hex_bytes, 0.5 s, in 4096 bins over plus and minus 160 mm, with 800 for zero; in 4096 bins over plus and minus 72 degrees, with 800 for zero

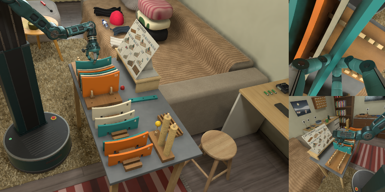R -249 1062 1537, 1 100 -4, -40 4 92, 5, tips 0 -19 153, 6 4 148, -5 3 151. Base. Camera 2014, 8 66 75, 99 -11 0

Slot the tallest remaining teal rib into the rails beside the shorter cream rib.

8098139A0807800800F39800800800800800800800800800800800800
